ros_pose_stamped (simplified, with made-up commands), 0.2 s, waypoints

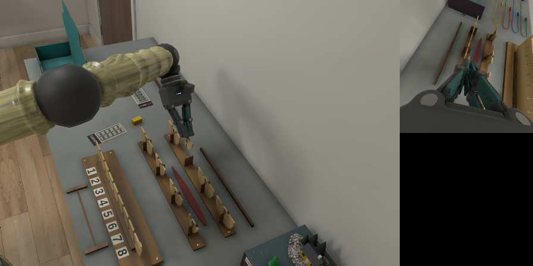R 884 -312 155, -8 -66 -75, -99 12 0, 3. Camera 374 -966 948, 47 55 -69, 80 -59 8
pose: {position: {x: 0.8839, y: -0.3118, z: 0.1547}, orientation: {x: 0.621, y: -0.699, z: 0.235, w: 0.264}}
gripper: {position: 0.0032}

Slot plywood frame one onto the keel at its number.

pose: {position: {x: 0.8602, y: -0.2998, z: 0.1743}, orientation: {x: 0.669, y: -0.654, z: 0.253, w: 0.247}}
gripper: {position: 0.0000}
